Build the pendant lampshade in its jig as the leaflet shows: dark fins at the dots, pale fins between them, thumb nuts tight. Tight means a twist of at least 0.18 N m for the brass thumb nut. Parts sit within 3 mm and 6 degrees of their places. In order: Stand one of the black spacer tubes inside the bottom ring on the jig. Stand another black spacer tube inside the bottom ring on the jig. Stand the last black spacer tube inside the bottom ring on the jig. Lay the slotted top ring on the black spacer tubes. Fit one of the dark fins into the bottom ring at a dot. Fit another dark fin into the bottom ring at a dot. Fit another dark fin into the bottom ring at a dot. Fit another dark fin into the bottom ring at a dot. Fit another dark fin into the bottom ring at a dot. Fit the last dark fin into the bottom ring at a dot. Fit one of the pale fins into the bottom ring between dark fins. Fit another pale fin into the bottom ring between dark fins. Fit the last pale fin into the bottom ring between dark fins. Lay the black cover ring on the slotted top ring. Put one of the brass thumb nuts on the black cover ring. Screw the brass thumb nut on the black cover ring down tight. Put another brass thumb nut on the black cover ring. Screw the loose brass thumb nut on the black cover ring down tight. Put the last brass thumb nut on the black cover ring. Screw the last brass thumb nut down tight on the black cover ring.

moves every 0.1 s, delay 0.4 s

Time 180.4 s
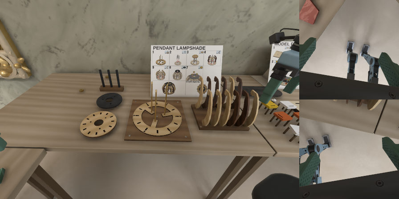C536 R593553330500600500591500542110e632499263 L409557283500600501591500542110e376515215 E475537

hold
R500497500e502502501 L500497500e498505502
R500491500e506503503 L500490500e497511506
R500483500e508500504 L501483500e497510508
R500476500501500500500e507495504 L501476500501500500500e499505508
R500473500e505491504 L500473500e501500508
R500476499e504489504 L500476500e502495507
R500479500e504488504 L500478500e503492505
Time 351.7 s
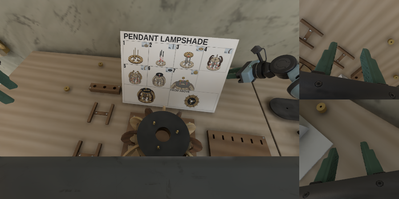C556 R589617372445569547566501575040e624565273 L405571303500600500464500593042e358528243 E500557

R468504506501494500500e481500514
R479503503500496500500e487498509
R490501501500498500500
hold
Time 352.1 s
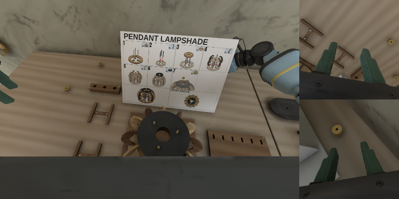C556 R571617380435567535548500588040e609568285 L405571303500600500464500593042e358528243 E500557

R500500500
hold
hold
R498503501
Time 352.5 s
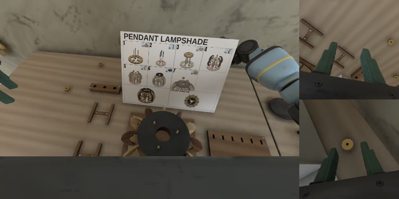C556 R563619381433567532543500590040e605568288 L405571303501600500464500593042e358528243 E500557

R495508502
R491512502500499500500
R490513503
R491513504500499500500
R492512503
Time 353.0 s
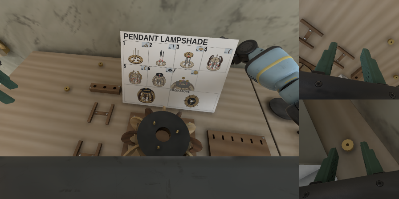C556 R562619382433567532543500590040e603568289 L405571303501600500464500593042e358528243 E500557

R493509502
R495507502500500500460
R498505502
R499502501
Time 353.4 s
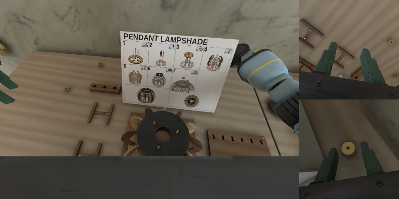C556 R558625383432567531542500591040e597570291 L405571303501600500464500593042e358528243 E500557

hold
hold
R503495500
R507487499
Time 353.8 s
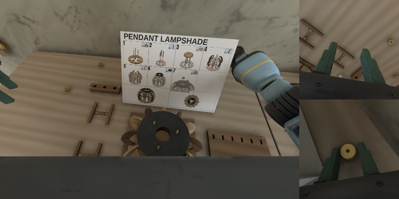C556 R556628384432567531542500591022e594571292 L405571303501600500464500593042e358528243 E500557

R519484496500503500500
R535486493500506500500
R547489490500508500500e538495479
R550491488500509500500e538493476
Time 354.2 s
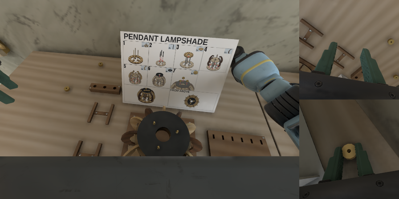C556 R557626384432567531542500591022e596570292 L405571303501600500464500593042e358528243 E500557

R548494482499512500500
R545495474499516499500
R539497467498520498500
R530500462498522498500
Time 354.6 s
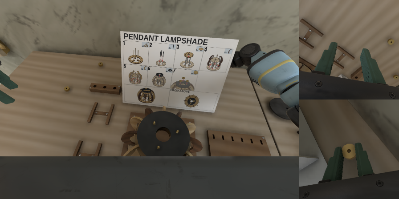C556 R573620381436567538551500586022e612568283 L405571303501600500464500593042e358528243 E500557

R523502460499521499500
R519501463500519501500
R517501466501518502500
R517502467501517502500
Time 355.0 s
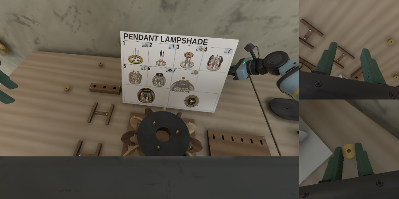C556 R592619369450570552572500569022e632563263 L405571303501600500464500593042e358528243 E500557

R516507468502515502500
R514512470502512502500
R509513478501507501500
R504510489e501504491
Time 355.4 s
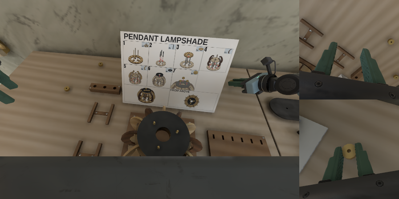C556 R601620352468569565589500545022e642554246 L405571303501600500464500593042e358528243 E500557

R501507496
hold
hold
hold
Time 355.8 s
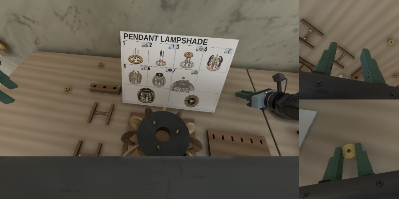C556 R607624341476567571595500532022e644553238 L405571303501600500464500593042e358528243 E500557

hold
R500502500
R501504500
R501506500
R500505500
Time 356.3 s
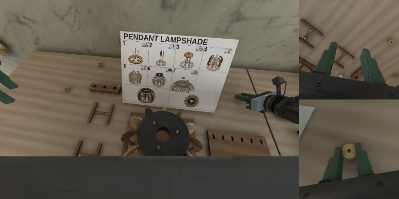C556 R607626341476567570595500532022e644553238 L405571303501600500464500593042e358528243 E500557

R500504501
R500502501
R500503500
hold
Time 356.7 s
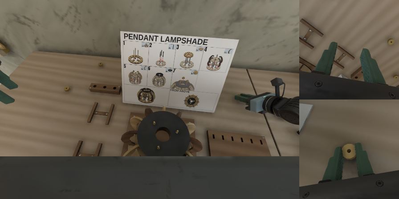C556 R607628341476567570595500532022e644555238 L405571303501600500464500593042e358528243 E500557

R500500500
hold
hold
hold
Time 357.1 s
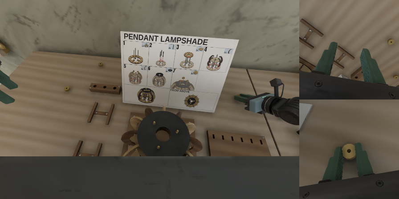C556 R607628341476567571595500532022e644555239 L405571303501600500464500593042e358528244 E500557

hold
hold
R500500499500501500520
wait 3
R500497500499500500500
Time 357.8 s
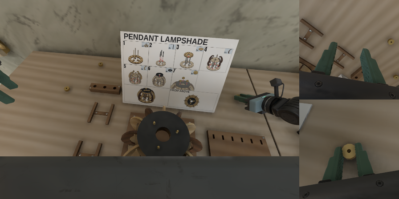C556 R607628341477567570595500531023e644555238 L405571303501600500464500593042e358528243 E500557

R501490500496500499500
R501485499493496494500
R500485499492487485500
R499489499491478478500
